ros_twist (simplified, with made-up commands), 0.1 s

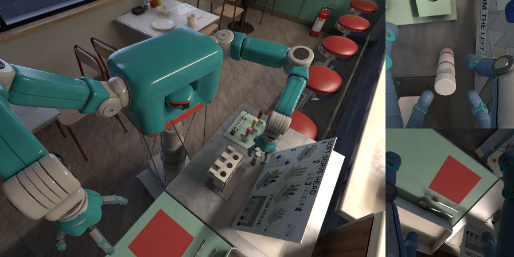R 359 -477 1199, 0 0 -100, 0 100 0, 126, tips 0 -73 123, 72 0 123, 0 72 123, -72 0 123. L 449 143 947, 0 0 -100, 61 80 0, 55, tips 0 30 123, 74 0 121, 0 -39 123, -40 0 123. Base. Camera 578 -403 1699, -44 43 -79, 66 75 4

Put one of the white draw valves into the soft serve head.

right_twist: {linear: {x: 0.000, y: 0.000, z: 0.000}, angular: {x: 0.00, y: 0.00, z: 0.00}}
right_gripper: {position: 0.126}
right_thumb: {thumb_x: 0.000, thumb_y: 0.000, thumb_z: 0.000}
right_index: {index_x: 0.000, index_y: 0.000, index_z: 0.000}
right_middle: {middle_x: 0.000, middle_y: 0.000, middle_z: 0.000}
right_ring: {ring_x: 0.000, ring_y: 0.000, ring_z: 0.000}
left_twist: {linear: {x: -0.009, y: -0.012, z: 0.064}, angular: {x: 0.01, y: 0.02, z: -0.94}}
left_gripper: {position: 0.066}
left_thumb: {thumb_x: 0.000, thumb_y: 0.000, thumb_z: 0.000}
left_index: {index_x: -0.019, index_y: 0.000, index_z: -0.006}
left_middle: {middle_x: 0.000, middle_y: 0.000, middle_z: 0.000}
left_ring: {ring_x: 0.000, ring_y: 0.000, ring_z: 0.000}
cmd_vel: {linear: {x: 0.000, y: 0.000}, angular: {z: 0.00}}
